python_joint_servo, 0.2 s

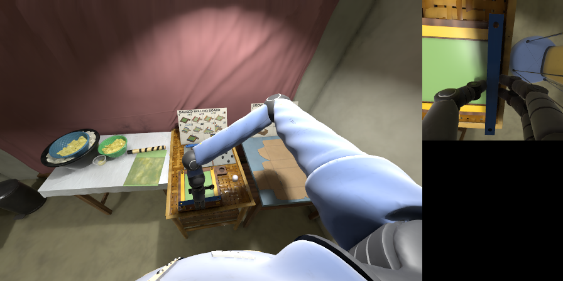R joints 79 18 -117 120 -69 -25 11, 470 1 91, 0 0 -100, -100 1 0, 19, tips 0 -21 176, 15 20 178, -15 20 178. Torso joints 872. Base. Camera 138 -17 935, 69 -11 -72, -16 -99 0
arm.servo_j([1.372, 0.311, -2.035, 2.097, -1.202, -0.430, 0.194])
arm.gripper.move(0.019)
arm.move_thumb(0.000, -0.021, 0.176)
arm.move_index(0.015, 0.020, 0.178)
arm.move_middle(-0.015, 0.020, 0.178)
torso.move(0.872)
base.move(0.000, 0.000, 0.000)

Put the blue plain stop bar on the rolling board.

arm.servo_j([1.367, 0.305, -2.043, 2.088, -1.197, -0.436, 0.191])
arm.gripper.move(0.004)
arm.move_thumb(0.000, -0.007, 0.171)
arm.move_index(0.015, 0.007, 0.174)
arm.move_middle(-0.015, 0.008, 0.174)
